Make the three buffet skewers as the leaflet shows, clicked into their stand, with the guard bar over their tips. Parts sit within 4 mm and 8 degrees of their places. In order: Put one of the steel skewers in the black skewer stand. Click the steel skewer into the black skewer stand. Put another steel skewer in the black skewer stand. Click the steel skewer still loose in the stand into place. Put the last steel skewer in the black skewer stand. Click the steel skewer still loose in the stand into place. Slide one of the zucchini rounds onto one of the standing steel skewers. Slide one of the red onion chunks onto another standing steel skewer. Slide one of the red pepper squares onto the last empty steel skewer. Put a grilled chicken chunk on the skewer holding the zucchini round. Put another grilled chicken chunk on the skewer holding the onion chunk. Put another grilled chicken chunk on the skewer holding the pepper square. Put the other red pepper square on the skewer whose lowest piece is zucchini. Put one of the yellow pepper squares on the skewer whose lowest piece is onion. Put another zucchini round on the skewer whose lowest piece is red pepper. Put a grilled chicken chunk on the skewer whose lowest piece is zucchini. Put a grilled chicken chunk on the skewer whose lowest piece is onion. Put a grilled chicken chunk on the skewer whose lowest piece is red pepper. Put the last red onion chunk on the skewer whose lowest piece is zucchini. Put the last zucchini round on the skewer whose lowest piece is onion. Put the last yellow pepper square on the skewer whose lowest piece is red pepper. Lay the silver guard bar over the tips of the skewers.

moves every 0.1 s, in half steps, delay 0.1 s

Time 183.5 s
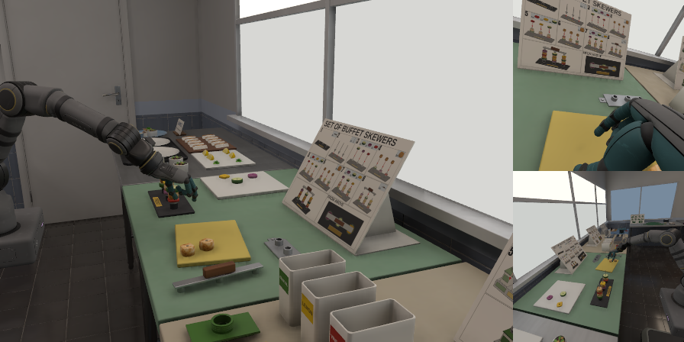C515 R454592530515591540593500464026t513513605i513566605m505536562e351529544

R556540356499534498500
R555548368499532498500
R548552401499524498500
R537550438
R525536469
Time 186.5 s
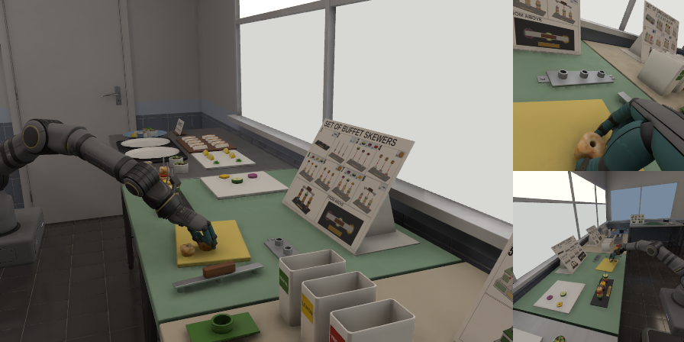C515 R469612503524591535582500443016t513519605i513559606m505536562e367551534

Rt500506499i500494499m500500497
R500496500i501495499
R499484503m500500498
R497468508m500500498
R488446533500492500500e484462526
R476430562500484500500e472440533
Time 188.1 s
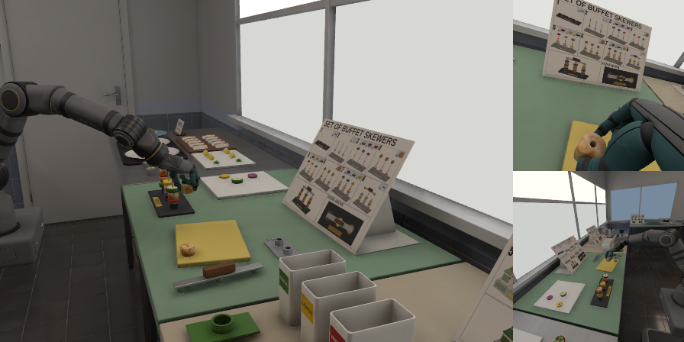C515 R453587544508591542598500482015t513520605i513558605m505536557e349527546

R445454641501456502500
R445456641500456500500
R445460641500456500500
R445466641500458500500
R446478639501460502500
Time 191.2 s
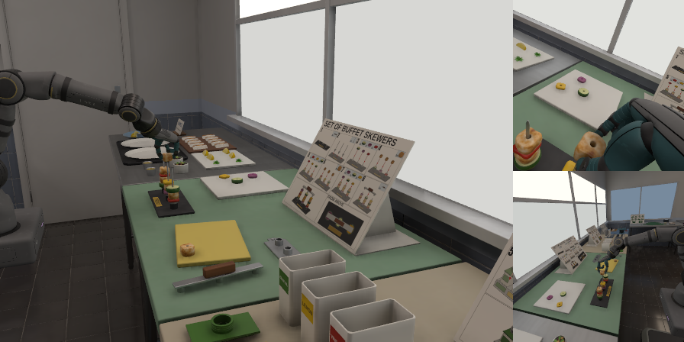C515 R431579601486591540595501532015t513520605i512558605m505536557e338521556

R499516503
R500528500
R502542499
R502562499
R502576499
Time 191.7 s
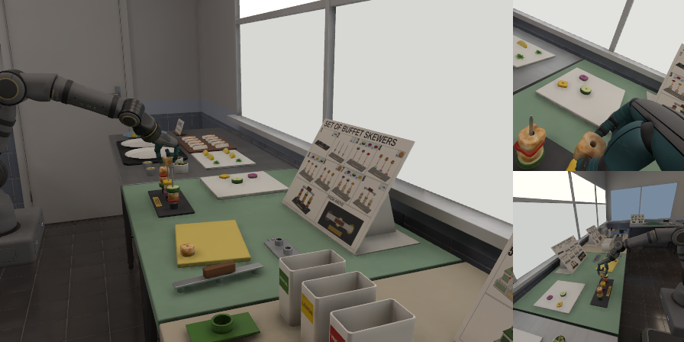C515 R430584602486591540595501532015t513520605i512558605m505536557e339521557

R502572499
R500558500t500504499i500496499
R499538498t500501500i500499500
R499522498t500499500i500501500
Rt500499500i500501500
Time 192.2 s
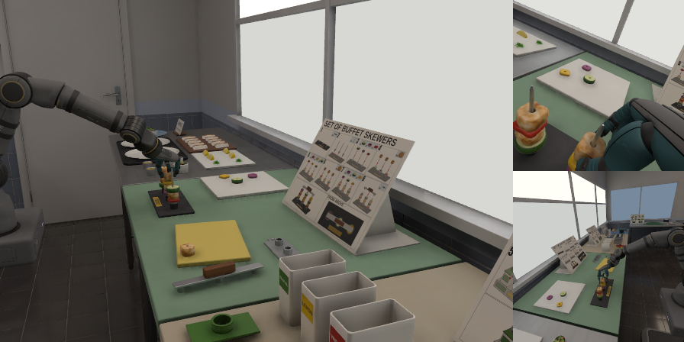C515 R430595602486591540595501532016t513519605i512559605m505536557e343523556

Rt500498500i500502500
Rt500498500i500503500
Rt500495500i500506500m500500501
Rt500495500m500500503
Rm500500504
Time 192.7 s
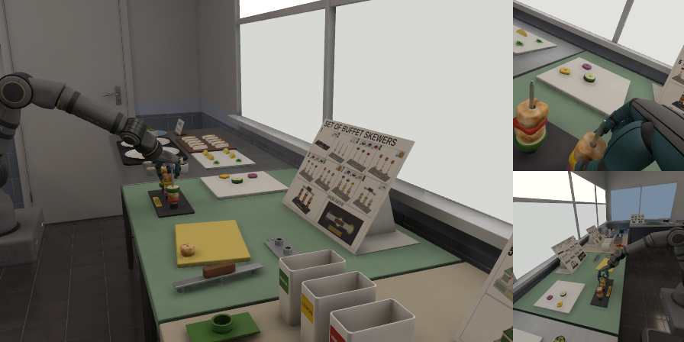C515 R430596602486591540595501532022t513515605i512564605m505536558e343523556

hold
R500496500m500500502
R500484500
R501466497
R503436485500508500500
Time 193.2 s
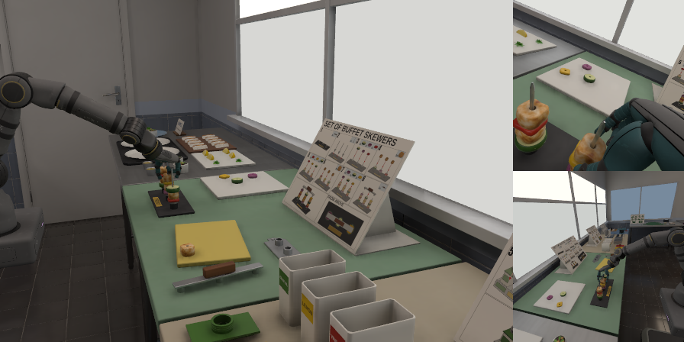C515 R430595602486591540595501532026t513512605i512566605m505536562e343523556

R508414467500516500500
R513408434500528500500
R517420403500538500500
R522444378500546500500
R524466364500550500500
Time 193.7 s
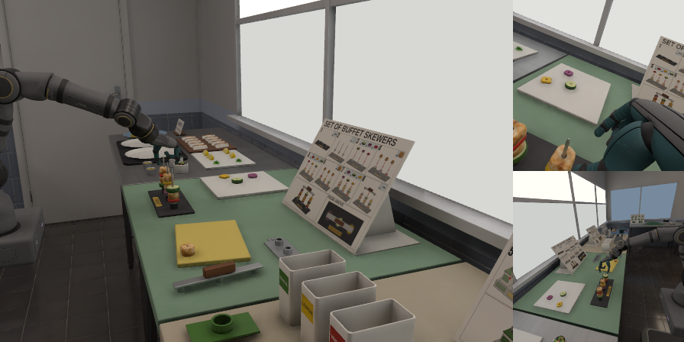C515 R432581592491591541598501519026t513512605i512566605m505536562e337520556

R526486356500552500500
R525500354499552498500
R527512353499552498500
R525518354499552498500
R526524356500552500500
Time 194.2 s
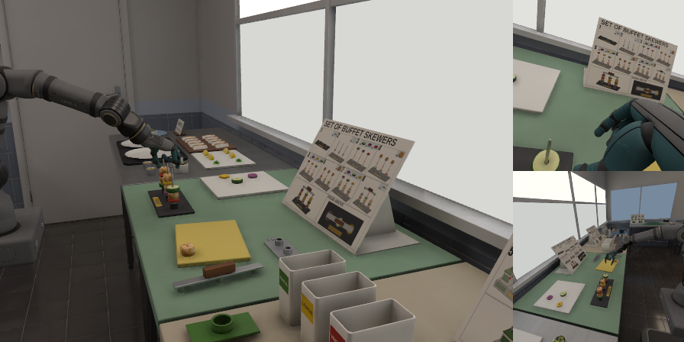C515 R437579566506591542599500486026t513512605i512566605m505536562e332519553

R526528356500552500500
R527530357500552500500
R527532357500552500500
R527534357497552499500
R528538359498552501500
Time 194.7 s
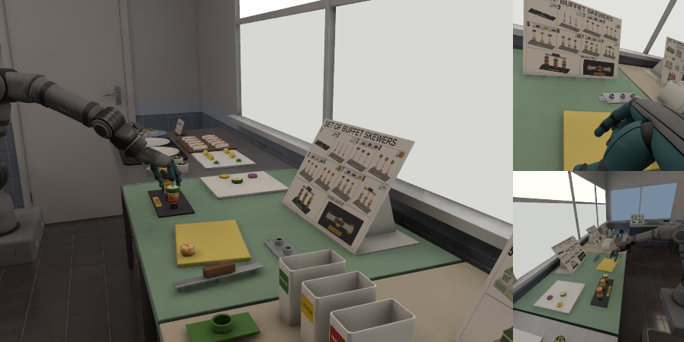C515 R442584539519590538589501454026t513512605i512566605m505536562e336520550

R528540359497552499500
R529542361500552500500
R531544364499552498500
R534548365499552498500
R536556375497550499500
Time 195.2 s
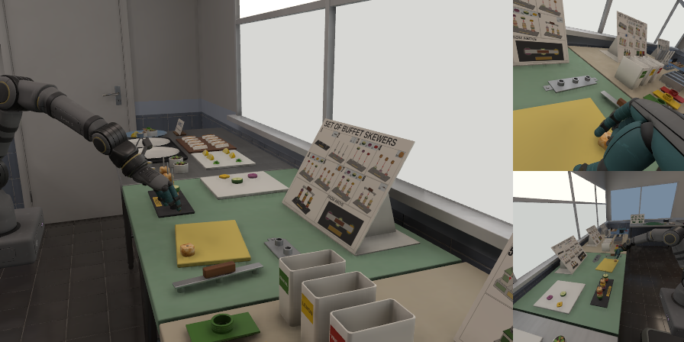C515 R448592513530590530569501428026t513512605i512566605m505536562e345525548

R537562386497546499500
R535562416499532498500
R529554447
R517538473500508500500
hold
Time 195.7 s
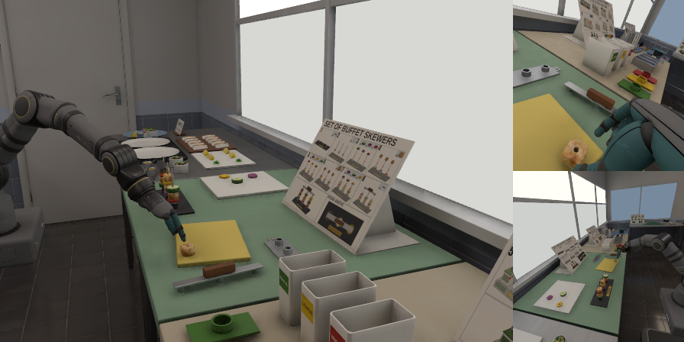C515 R454602495537590522551500414026t513512605i512566605m505536562e358535546

R504508495
R502502499
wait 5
R501498502
hold
hold
hold
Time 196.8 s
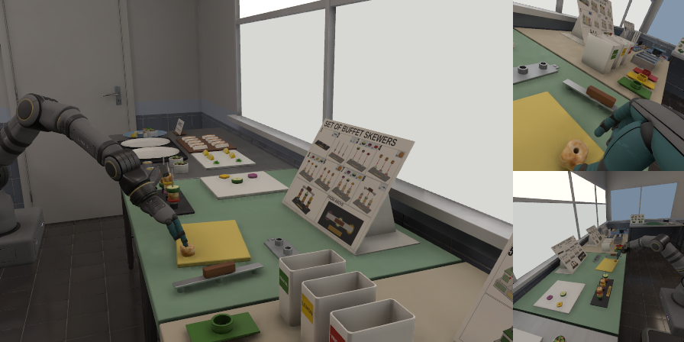C515 R455604494536591521550500413026t513512605i512566605m505536562e360537545

R504510503
R509522504499500498500
R514532509
R515536508
R514532509
R510526506t500503500i501497500
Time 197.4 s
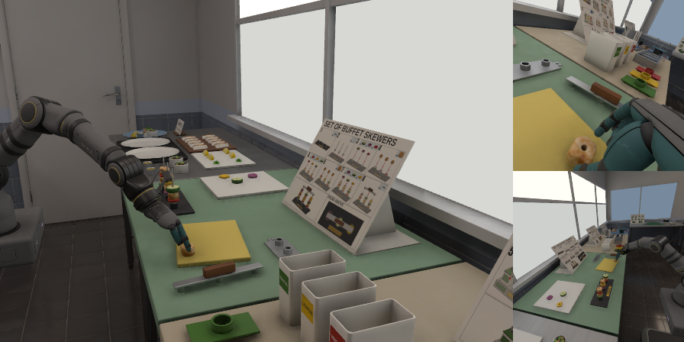C515 R457608495537590521550500413026t513512605i512566605m505536562e362539545

R507520505t500505500i501494500
Rt500506500
Rt500505500i500495500
Rt500505500i500495500
Rt500505500
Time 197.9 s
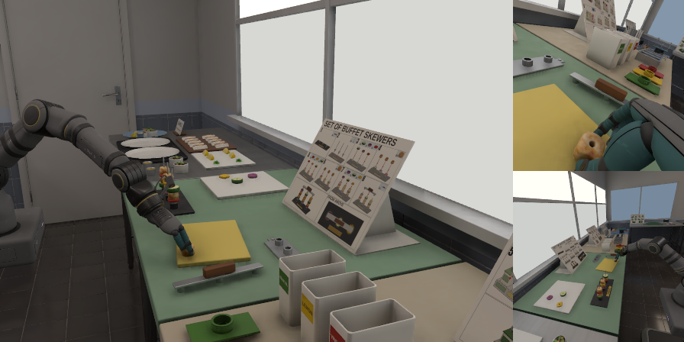C515 R458611496537590521550500413017t513518605i513560606m505536562e363541545

Rt500503499i500496499
Rt500503499m500500498
Rt500506499i500494499
R500498500m500500497
R500484500
R499464503500496500500
R498438513500486500500
R495418525500474500500m500501499
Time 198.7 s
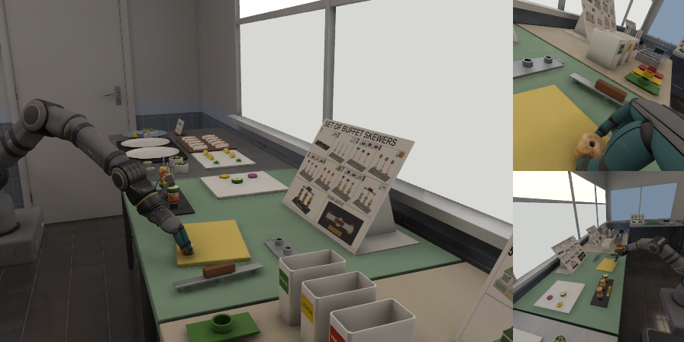C515 R458610496537590521550500413015t513520605i512558606m506536559e363540546

R489410544500462500500
R487412561500452500500
R482420577500448500500
R478432588500446500500
R477442598500446500500
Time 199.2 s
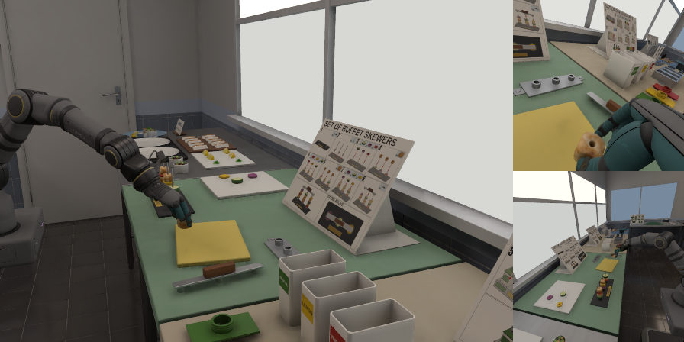C515 R456595504531590529568500427015t513520605i512558606m506537558e355532543

R477452602500444500500
R476458605501444502500
R475464608503444501500e471480509
R473470609503446501500e476484510
R475474612502446499500
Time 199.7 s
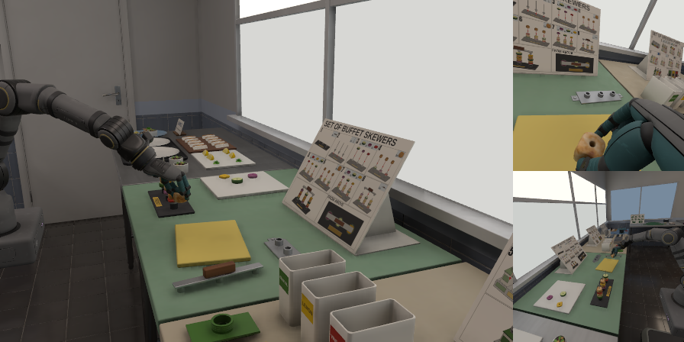C515 R452586523520591537589500454015t513520605i512558606m506537558e347526542

R475476612500446500500
R474480610500446500500
R475482612501444502500
R475484612501444502500
R475486612503446501500
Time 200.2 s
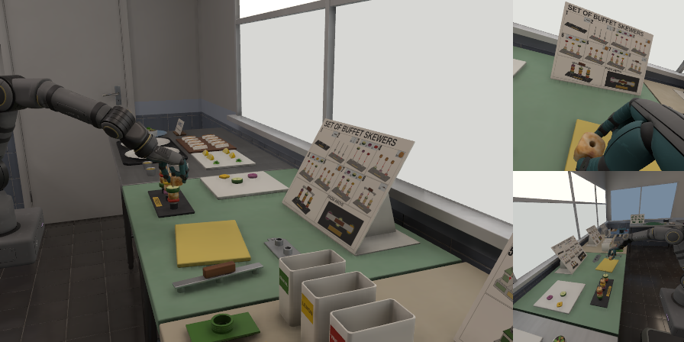C515 R446582544506591542599499487015t513520605i512558606m506537558e343524544

R475486612502446499500
R474486610502446499500
R475488608500450500500
R478490592501462502500
R482492575501476502500
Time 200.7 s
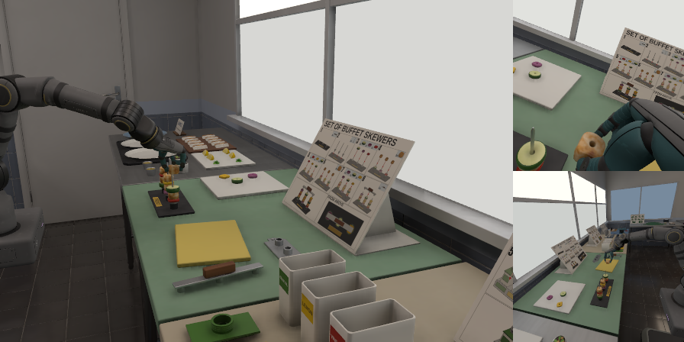C515 R441579565491590542598499522015t513520605i512558606m506537558e344524546

R488494547
hold
R498498513
hold
hold
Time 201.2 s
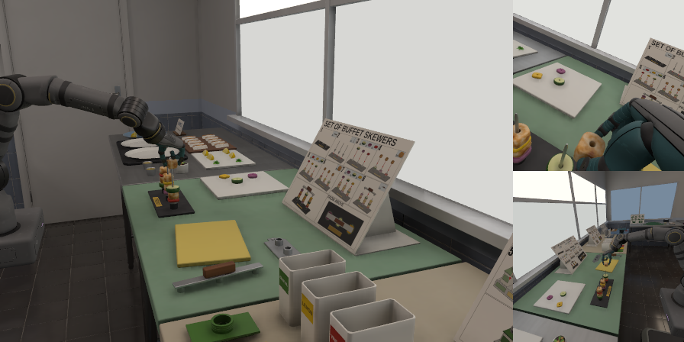C515 R439578574486590541595500532015t513520605i512558606m506537558e344524548

hold
R497500511
R494500523
R491502534
R490504537
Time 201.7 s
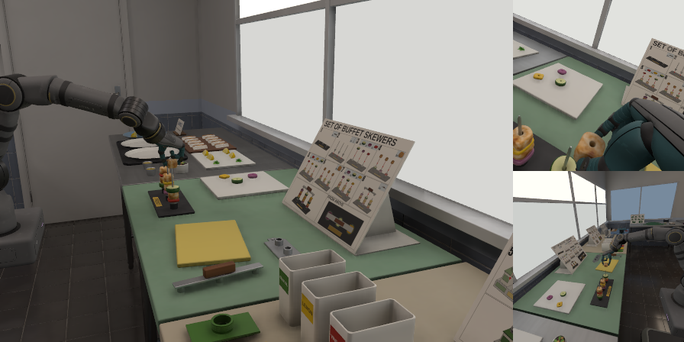C515 R438578576486590541595500532015t513520605i512558606m506537558e344524548

R492506529t499505499i501494499
R494508519
R498510510
R498516505
R499528503
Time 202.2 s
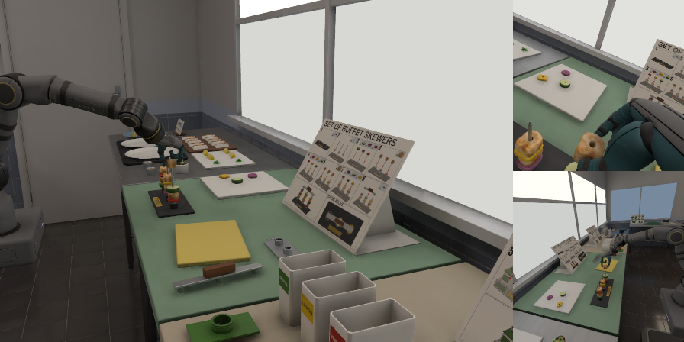C515 R437580581486590541595500532015t511520605i513558606m506537558e343523550

R501540502
R502558499
R502570499
R502568499
R499556498t501504499i501496499
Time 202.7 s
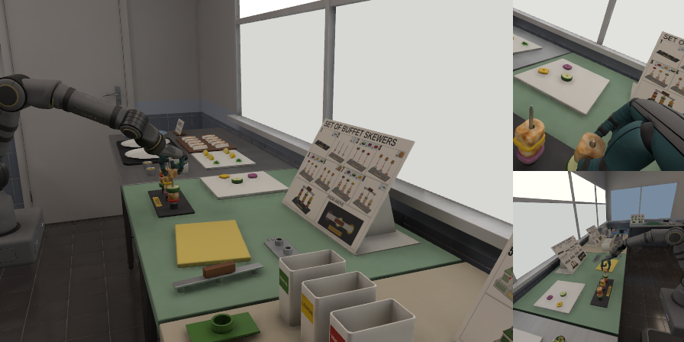C515 R437589581486590541595500532015t511520605i513558606m506537558e345524549

R499536498t500501500i500499500
R500522500t500499500i500501500
R500510500t500499500i500501500
Rt500498500i500502500
Rt500498500i500502500
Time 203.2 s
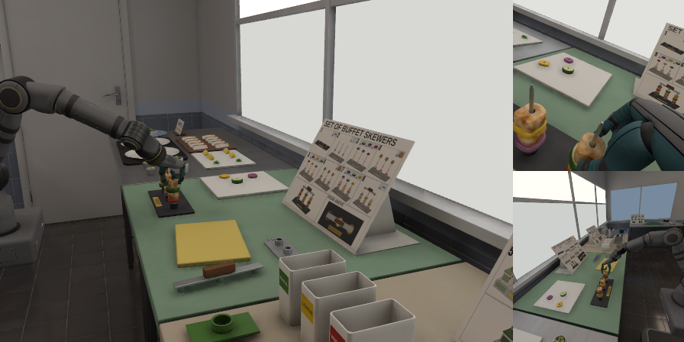C515 R437595581486590541595500532018t511518605i513559606m506537558e347526548

Rt500495500i500506500m500500501
Rt501495500i500506500m500500503
hold
Rm500500503
R500496500
R500484500t501498500i500502500
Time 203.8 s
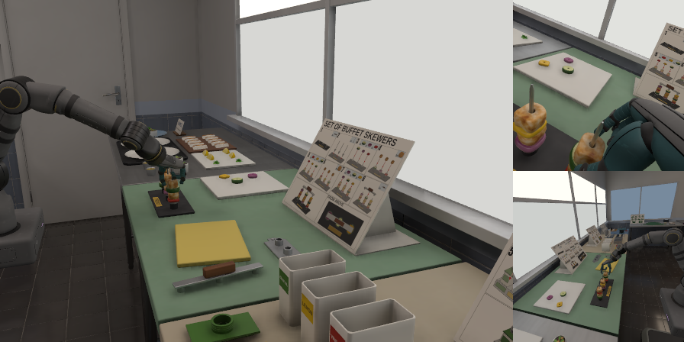C515 R437595581486590541595500532026t512513605i513566606m506537561e347526548

R500464500
R503430501
R505402504500502500500
R514394513
R525408526499504498500
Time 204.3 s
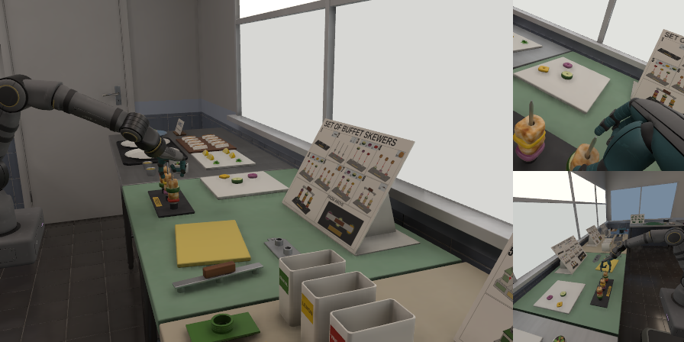C515 R437587582486590541595500532029t513511605i513568606m506537562e345524549

R541452544
R556500559500504500500
R566546570500504500500
R566572571500504500500
R556576559
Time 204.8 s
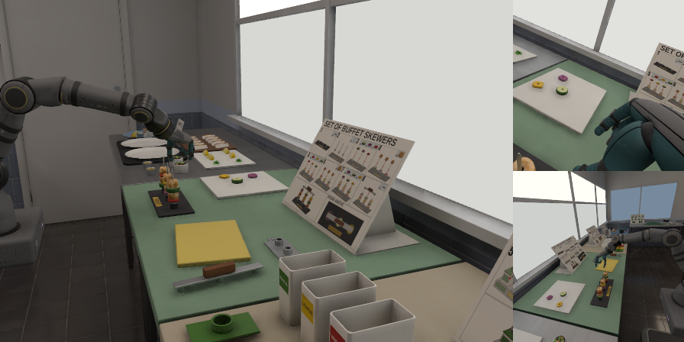C515 R444579589487590541595500530029t513511605i513568606m506537562e349527552

R537566541499504498500
R521544523
hold
hold
hold
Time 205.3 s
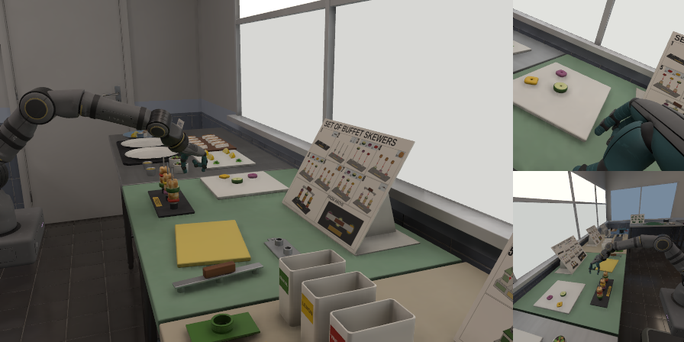C515 R452590597488591541596500528029t513511605i513568606m506537562e357534556

hold
hold
B502502500
B510508500
B521517500
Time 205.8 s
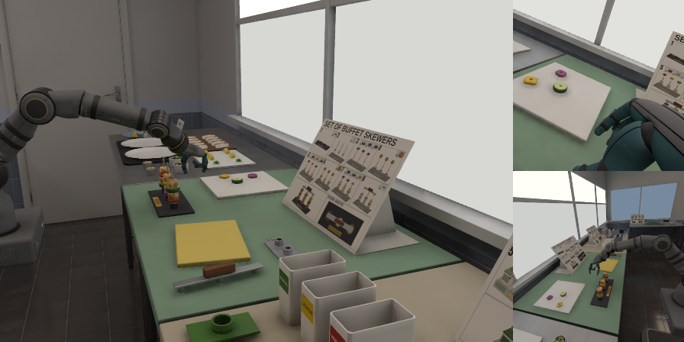C515 R452590597489591541596500528029t513511605i513568606m506537562e357534556

B532525500
B541532500
B547538500
B551541500
B553542500
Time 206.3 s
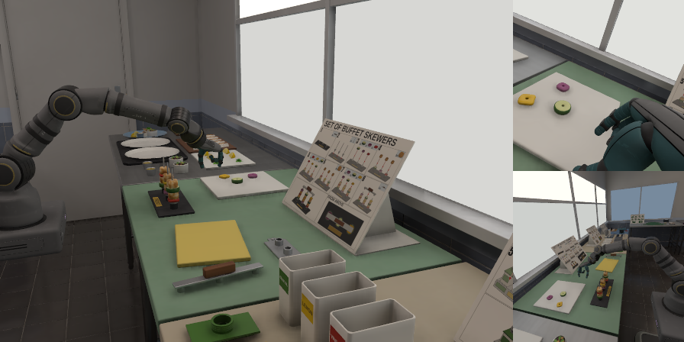C515 R465590617489591541596500528029t513511605i513568606m506537562e368534573

B551540500
B546537500
B539531500
B530524500
B519515500
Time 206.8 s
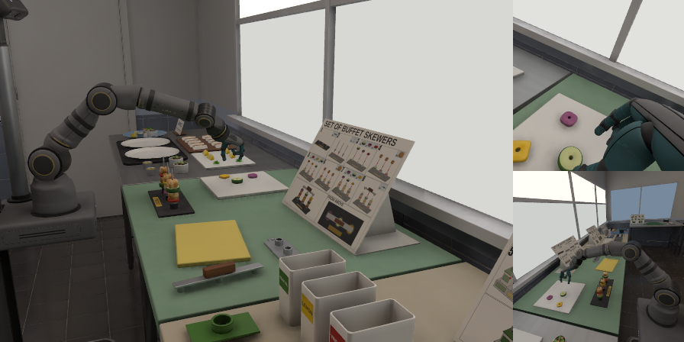C515 R481590643489591540596500528029t513511605i513568606m506537562e385534599

hold
hold
hold
hold
hold
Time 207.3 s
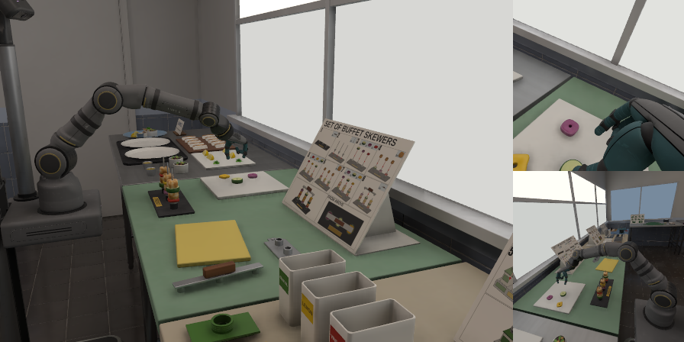C515 R483590645489591541596500528029t513511605i513568606m506537562e388534604

hold
R508506507
R520514517
R542532537500502500500
R560548554500504500500
R571560567500506500500
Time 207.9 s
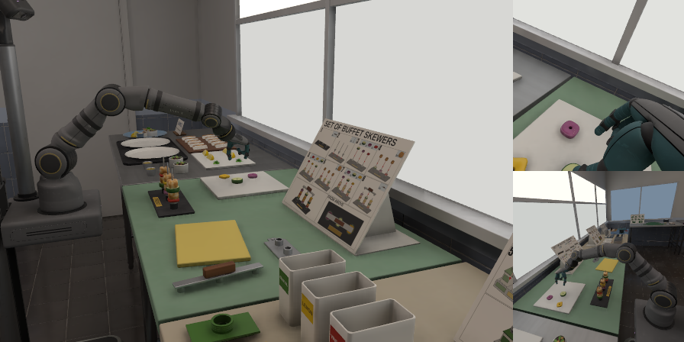C515 R485592647489591541596500528029t513511605i513568606m506537562e390536605

R572566573500508500500
R557562563
R538552548
R522534529
hold
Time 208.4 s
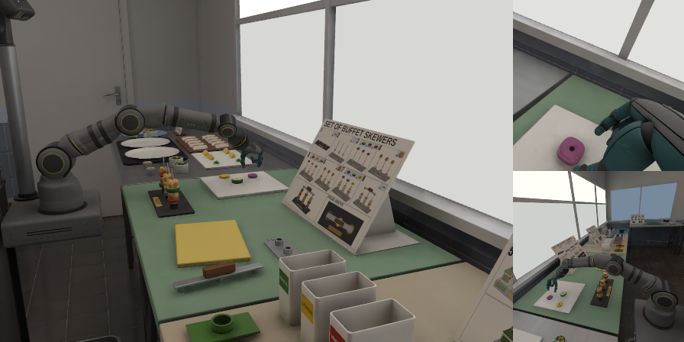C515 R497603659489591541597501524029t513511605i513568606m506537562e401553613

hold
hold
hold
hold
R497510504500502500500
R496520509
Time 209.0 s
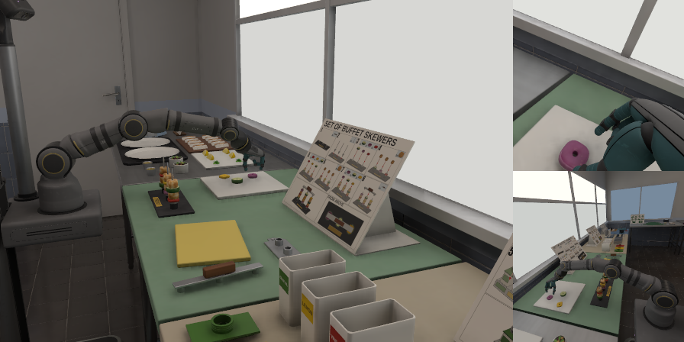C515 R498605661490591541597500524029t513511605i513568606m506537562e402557614

R496530513
R495534516
R497532515
R498526513t500503500i500498500
R497518508t500506500i500492500
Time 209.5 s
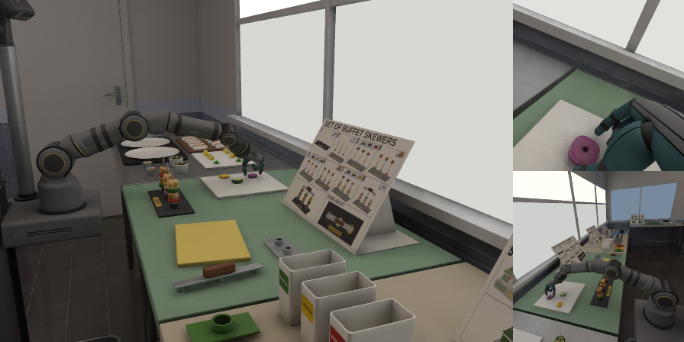C515 R498611664490591541597500523029t513511605i513568606m506537562e402557615

Ri500490500
Rt500505500i500494500
Rt500501500i500497500
Rt500504499i501494498
Rm500500498
Rt500505499i501493499m500500497
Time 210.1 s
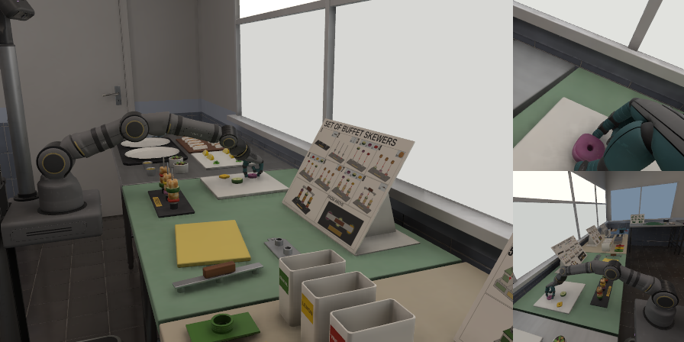C515 R497612664490591541597500523020t513516605i513560606m506537562e403558616

R500500500
R500498500m500500498
R499484498i500495499
R494468492
R476442472
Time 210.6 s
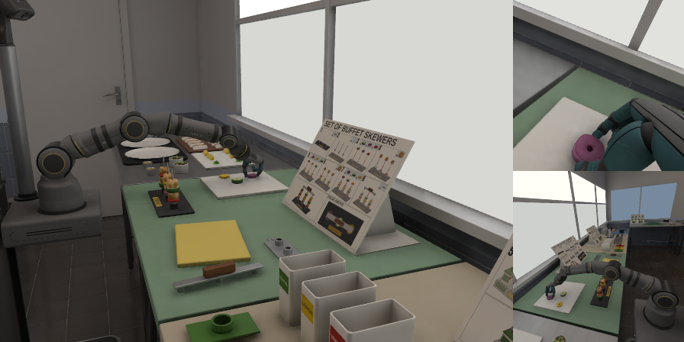C515 R497612664490591541597500523020t513515604i513559606m506537558e402558616

R456424446500498500500
R434416421500496500500
R419416405500494500500
R407422395500492500500
R402428391
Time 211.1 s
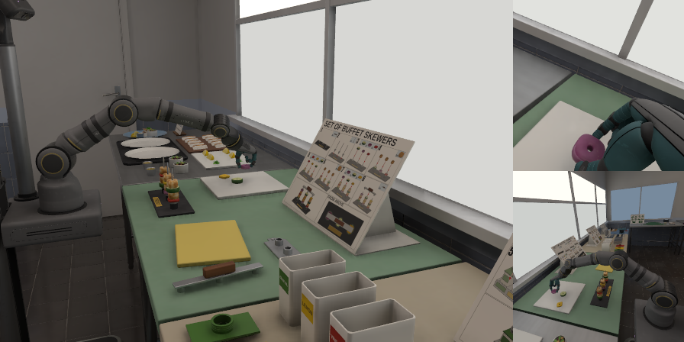C515 R490600655490591541597499524020t513515604i513559606m506537558e395542609

R402432389501492502500
R401436387499492503500
R400438385499492503500
R400440385499492503500
R401442387501492502500
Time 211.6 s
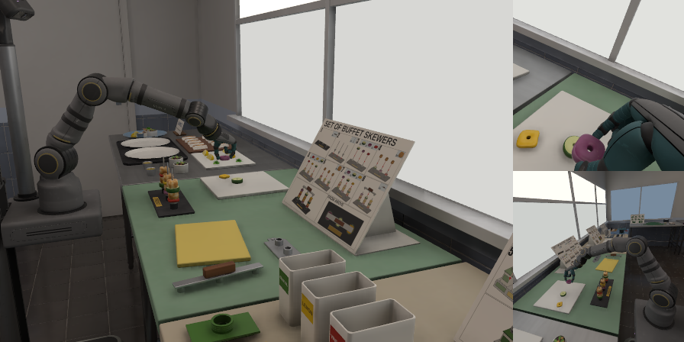C515 R472587635489591541596499528020t513515604i513559606m506537558e378525599

R405444392
R422454410501494502500
R439464430
R464478458
hold
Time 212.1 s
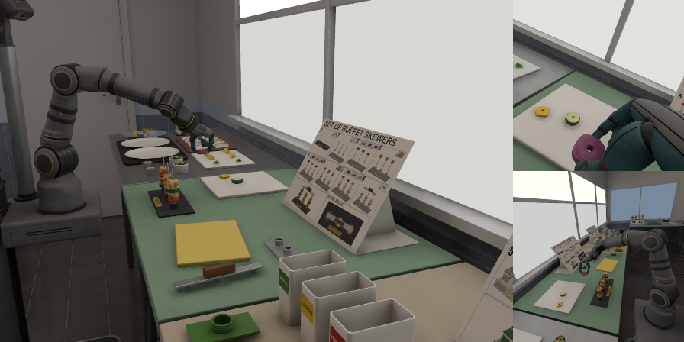C515 R455578616487591541595499531020t513515604i513559606m506537558e362518596

hold
hold
hold
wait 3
R501500497
hold
